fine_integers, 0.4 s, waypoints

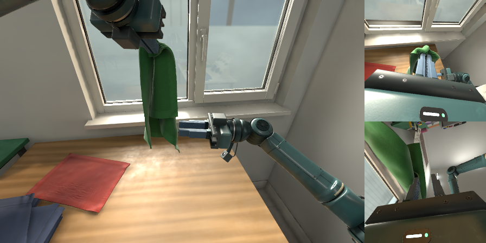R 486 -2 1122, 2 100 4, -100 2 0, 30. L 513 70 1326, 81 -21 -55, -24 -97 1, 3. Base. Head 0 32. Camera 119 0 1370, 85 0 -52, 0 -100 0
48584,-167,112226,-11646,11923,12146,3028,51325,6981,132649,26432,-3222,14257,318,0,0,0,17,5513

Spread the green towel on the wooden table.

48563,2177,112132,-11664,11905,12187,3028,51315,6997,132662,26436,-3199,14272,0,-23,-3,-1,17,5529
